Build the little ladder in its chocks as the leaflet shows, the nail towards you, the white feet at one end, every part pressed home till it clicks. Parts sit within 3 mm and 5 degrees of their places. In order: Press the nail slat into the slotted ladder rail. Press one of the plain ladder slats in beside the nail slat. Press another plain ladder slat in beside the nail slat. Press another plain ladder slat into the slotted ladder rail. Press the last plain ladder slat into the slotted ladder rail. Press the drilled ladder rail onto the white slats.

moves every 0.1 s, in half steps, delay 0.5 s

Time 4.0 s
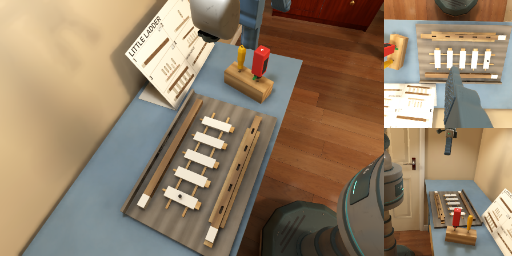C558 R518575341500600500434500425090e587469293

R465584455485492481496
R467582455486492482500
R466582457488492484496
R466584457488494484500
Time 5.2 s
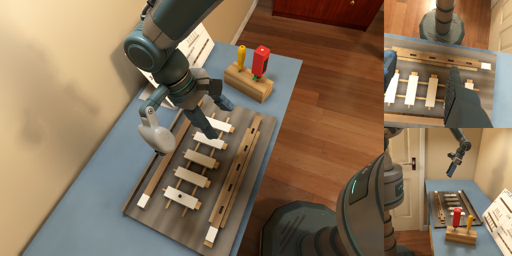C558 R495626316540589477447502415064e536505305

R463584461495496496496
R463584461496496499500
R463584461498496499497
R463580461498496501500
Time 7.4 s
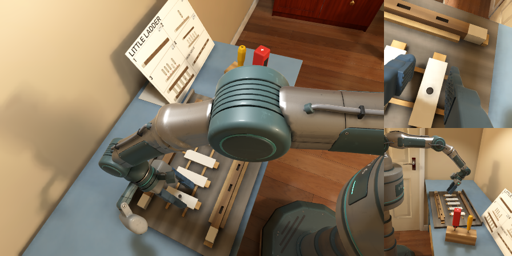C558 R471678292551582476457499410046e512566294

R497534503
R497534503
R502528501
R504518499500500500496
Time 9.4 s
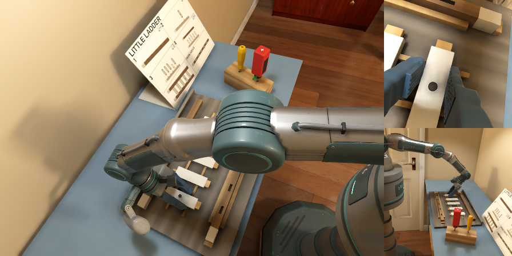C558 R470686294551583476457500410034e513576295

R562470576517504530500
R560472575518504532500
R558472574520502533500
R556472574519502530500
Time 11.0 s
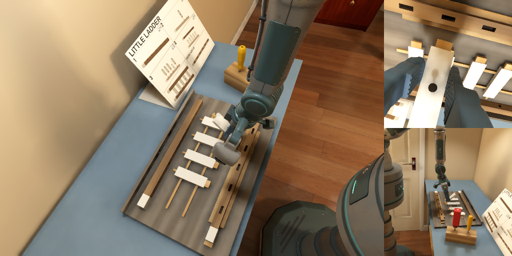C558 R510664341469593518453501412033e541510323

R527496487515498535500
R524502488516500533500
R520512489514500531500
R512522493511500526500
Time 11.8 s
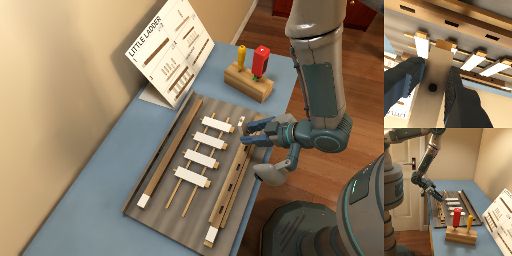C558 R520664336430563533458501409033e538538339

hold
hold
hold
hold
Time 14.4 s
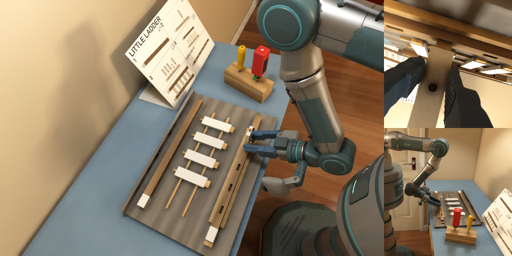C558 R522674335420548537457499410033e538563345

R502510499
R502514499
R501510498
R501504498
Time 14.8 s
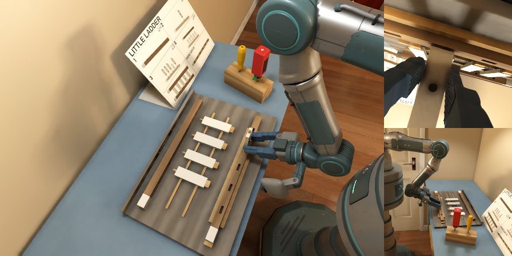C558 R522676335420548538457499410033e538565344

R502500499
R502496499
hold
hold
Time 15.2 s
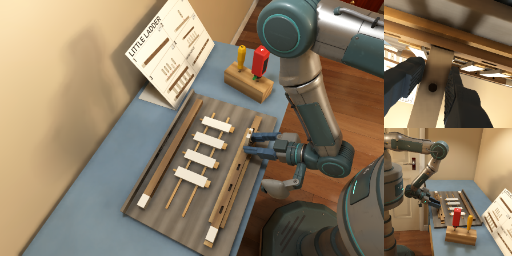C558 R522676335420546538457500410033e538567345

R502496499500500500512
hold
hold
hold
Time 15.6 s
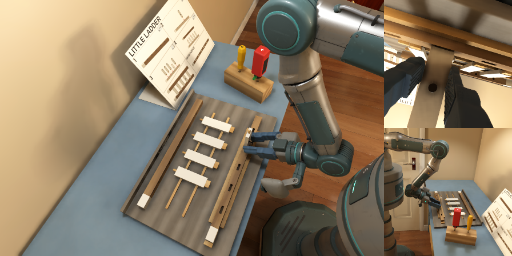C558 R522676336421548537457499410033e538565345

R501492496499502498500
R502478492496500491500
R502464492493500481500
R504454495487500471500
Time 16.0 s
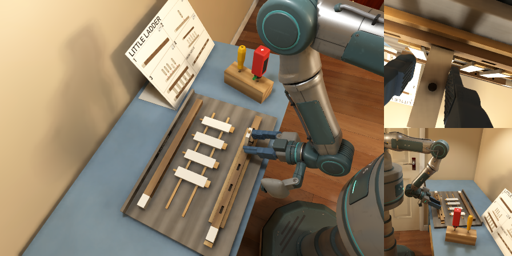C558 R522676335421548537457499410046e538565345

R504450495484498467500
R503446497485496465500
R501442498487494463500
R501438498488492461500
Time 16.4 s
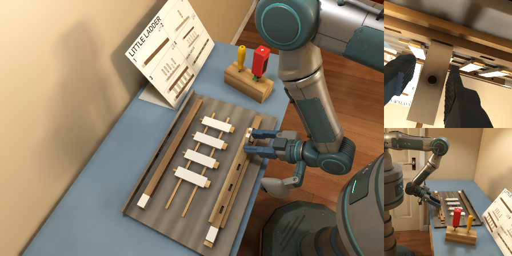C558 R522672335424555536457500410046e536556342

R498440501488492461500
R493444509490494462500
R486456519490496462500
R479474531488496461500
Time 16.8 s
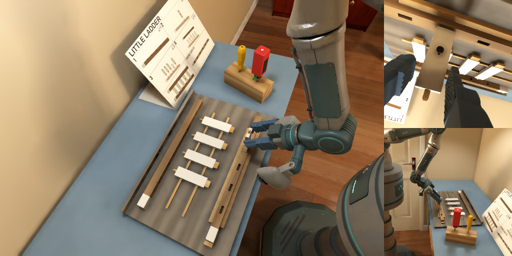C558 R522661334440575528459502409046e541522333

R472490540486498461500
R469500545486502463500
R469508543485504465500
R473516538485504465500
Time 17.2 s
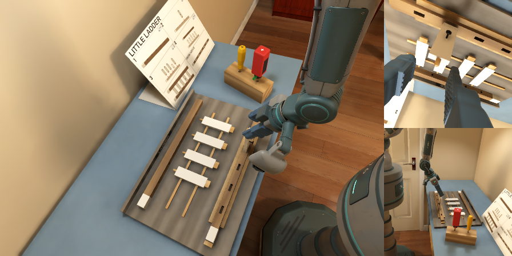C558 R521649336462591519465505407046e551497319

R478524533485504465500
R484534527485502465500
R488540521484502467500
R488546520483504466500
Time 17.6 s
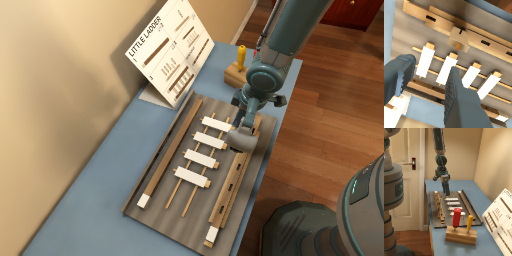C558 R514649345489599509466505406046e550498319

R486550519483506466500
R486552521484506467500
R486552521484504468500
R485554523483506470500
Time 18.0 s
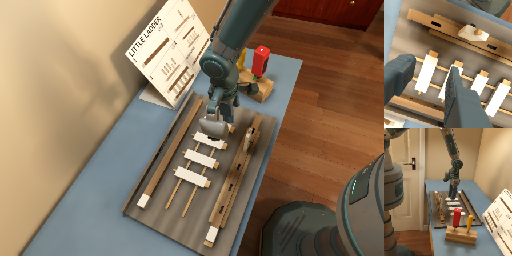C558 R509657352516599497464503407046e541513325

R486550521487506473500
R489540518489506480500
R493526510493504488500
hold
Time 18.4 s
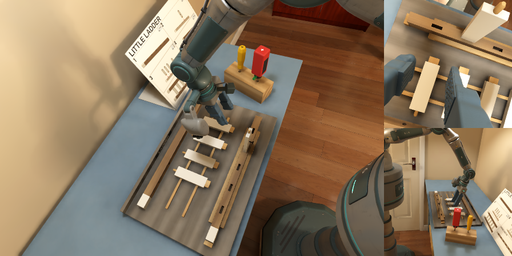C558 R505668356540590484461501408046e532539331

R502500499
hold
hold
R502514499
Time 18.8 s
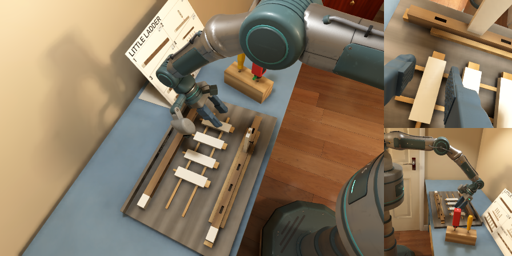C558 R502677361553581474457499410046e529567334

R504528499502498501500
R505536497
R502532499
R504526499
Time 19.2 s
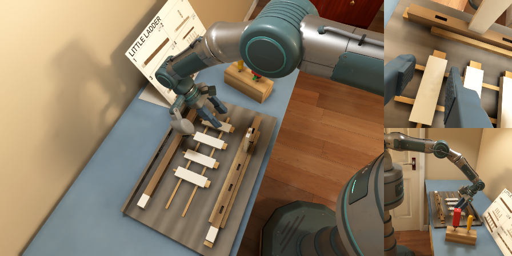C558 R502677360553581474457499410046e529567334

R504518499500500500497
R504508501
R506502502
hold
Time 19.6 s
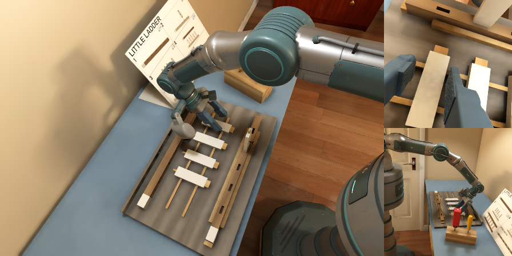C558 R502685360554581475458500409046e529575334

hold
hold
R502496499502500501477
hold
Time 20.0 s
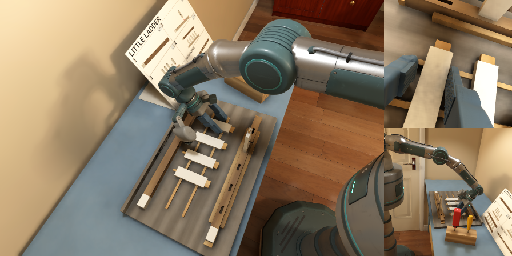C558 R502688361554580475458500409043e530578334

R502498499500500500500
hold
R504484499
R504462499
R508448500504496507500
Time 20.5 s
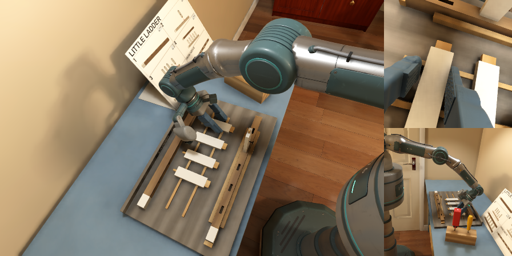C558 R502688361554581475458501409034e530578334

R517448499512492518500
R524456496516490525500
R524466496517488530500
R523472498517488530500
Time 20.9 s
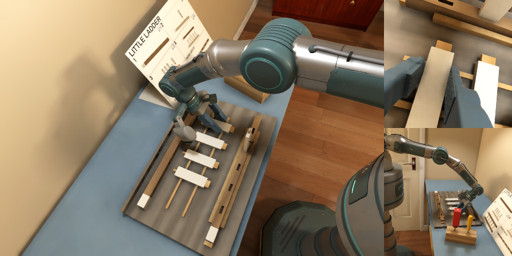C558 R502686361554581475458500409034e530574334

R521474498516490532500
R519474497514492531500
R519474497514492533500
R519474497514492533500
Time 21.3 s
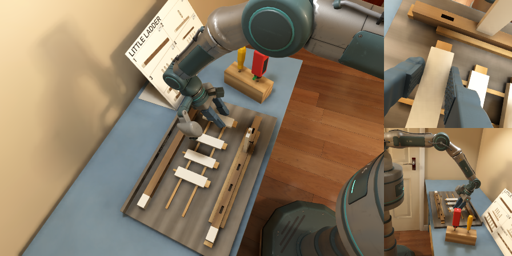C558 R506676361543589486463503407034e531545333

R520474495514494533500
R518476495514496533500
R518480495513498535500
R521484493511498534500
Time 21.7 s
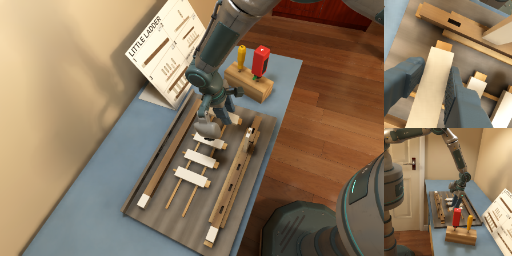C558 R510672360521598499470506405034e538525332

R524490490511498534500
R525496486511500536500
R523498486511502536500
R523498486509504536500
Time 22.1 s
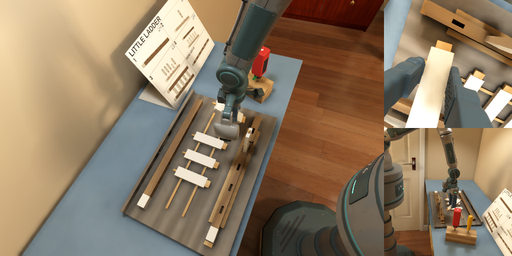C558 R514667360495599510472508404034e545514332

R525496486509504536500
R525496486506506537500
R524496488506508537500
R524498488507510535500
